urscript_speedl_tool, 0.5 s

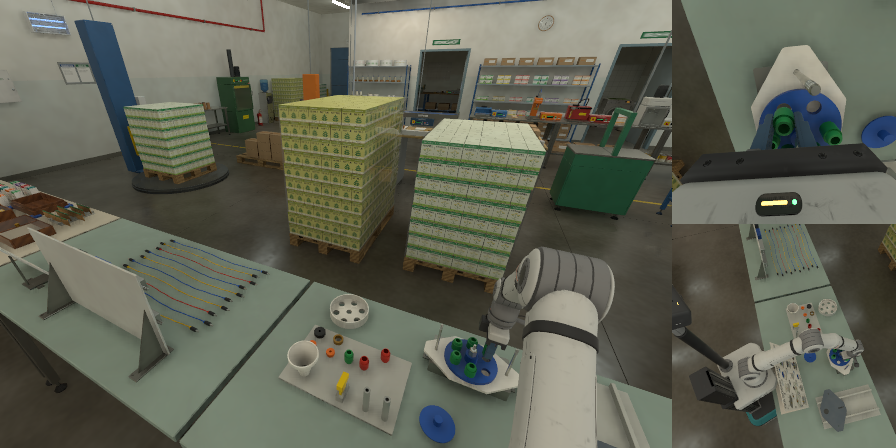R 460 742 571, 0 100 0, -44 0 -90, 28. Base. Camera 838, 0 48 88, 100 0 0

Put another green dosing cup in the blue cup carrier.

speedl(in_tool([0.001, 0.001, 0.037, 0.00, 0.00, 0.00]), a=5)
rq_move(255)
set_base([0.000, 0.000, 0.000])
